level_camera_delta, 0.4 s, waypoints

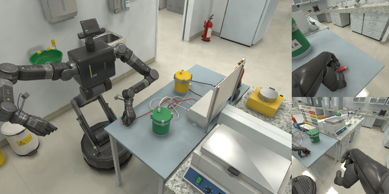R -479 816 726, 25 85 46, 87 0 -49, 15, tips 18 26 107, 17 68 108, 6 44 75, -10 40 66, -21 39 59. L -151 1126 1033, -36 91 -22, -52 0 85, 15, tips 17 -26 107, 17 -68 107, 7 -43 75, -10 -40 66, -21 -39 59. Base. Camera 1126, 0 64 76, 100 0 0

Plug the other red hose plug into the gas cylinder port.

R500500500500500500501t500500500i500500500m500500500r500500500l501500500 L499505500500500500491t500495500i501508501m500500500r500499499l500500500 B500500500
